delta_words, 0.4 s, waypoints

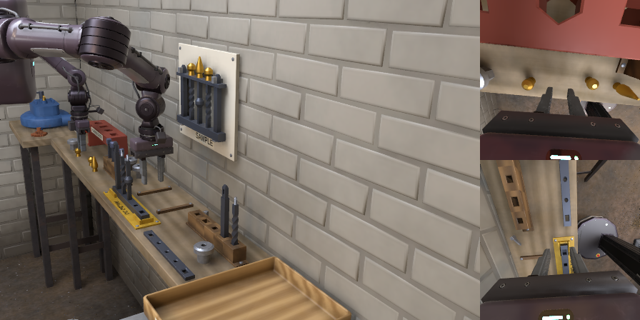R -237 481 1273, -1 100 1, -85 0 -53, 38. L -635 579 1876, -1 100 0, 54 0 -84, 29. Base. Camera 1458, 1 31 95, 100 -3 0

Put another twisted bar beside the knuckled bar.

R right 107 up 31 near 101 tipaway 0 L right 0 B500500500
